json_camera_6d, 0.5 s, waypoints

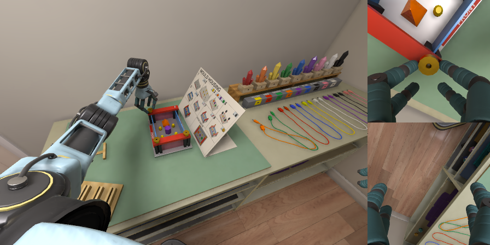R 473 158 306, 0 71 71, -76 -46 46, 112, tips 19 -66 131, 19 66 131, -19 66 131, -19 -66 131. L -191 -78 762, 0 71 71, -60 56 -56, 27, tips 19 21 131, 19 -22 131, -19 -22 131, -19 22 131. Base. Head 27 45. Camera 603, 0 -71 -71
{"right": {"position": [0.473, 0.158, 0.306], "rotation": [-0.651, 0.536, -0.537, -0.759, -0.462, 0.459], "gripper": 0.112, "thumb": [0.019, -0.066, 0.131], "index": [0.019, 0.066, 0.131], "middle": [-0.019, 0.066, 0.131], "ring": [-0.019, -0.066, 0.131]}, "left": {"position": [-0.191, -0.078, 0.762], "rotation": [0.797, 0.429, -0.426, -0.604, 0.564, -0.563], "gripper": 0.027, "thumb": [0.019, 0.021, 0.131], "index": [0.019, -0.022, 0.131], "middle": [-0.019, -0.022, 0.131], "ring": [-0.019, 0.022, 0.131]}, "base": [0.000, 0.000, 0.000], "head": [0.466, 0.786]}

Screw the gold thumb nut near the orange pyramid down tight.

{"right": {"position": [0.473, 0.158, 0.306], "rotation": [-0.651, 0.536, -0.537, -0.759, -0.462, 0.459], "gripper": 0.112, "thumb": [0.019, -0.066, 0.131], "index": [0.019, 0.066, 0.131], "middle": [-0.019, 0.066, 0.131], "ring": [-0.019, -0.066, 0.131]}, "left": {"position": [-0.175, -0.083, 0.767], "rotation": [-0.043, 0.710, -0.703, -0.999, -0.030, 0.031], "gripper": 0.008, "thumb": [0.019, 0.010, 0.127], "index": [0.019, -0.005, 0.125], "middle": [-0.019, -0.006, 0.126], "ring": [-0.019, 0.005, 0.126]}, "base": [0.000, 0.000, 0.000], "head": [0.466, 0.786]}
